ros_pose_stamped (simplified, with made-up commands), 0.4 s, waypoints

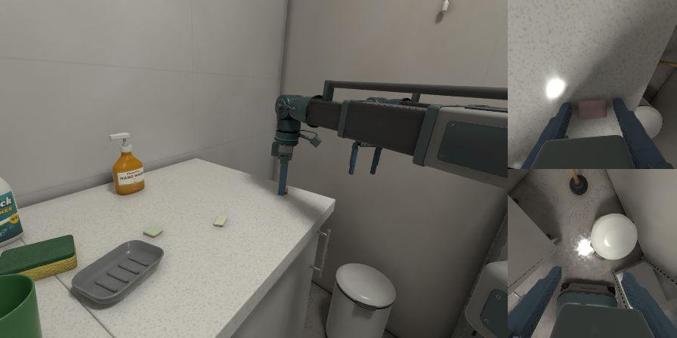R 770 15 886, 0 0 -100, 0 -100 0, 80. L 643 369 886, 0 0 -100, 93 -37 0, 55. Camera -25 605 1187, 92 -20 -33, -19 -98 6
right_pose: {position: {x: 0.7702, y: 0.0146, z: 0.8860}, orientation: {x: 1.000, y: 0.000, z: -0.001, w: 0.000}}
right_gripper: {position: 0.0800}
left_pose: {position: {x: 0.6434, y: 0.3692, z: 0.8860}, orientation: {x: 0.826, y: 0.563, z: 0.001, w: 0.001}}
left_gripper: {position: 0.0550}

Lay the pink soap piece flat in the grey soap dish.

right_pose: {position: {x: 0.7702, y: 0.0143, z: 0.8841}, orientation: {x: 1.000, y: 0.000, z: 0.000, w: 0.000}}
left_pose: {position: {x: 0.6434, y: 0.3697, z: 0.8840}, orientation: {x: 0.826, y: 0.563, z: 0.001, w: 0.001}}
left_gripper: {position: 0.0320}
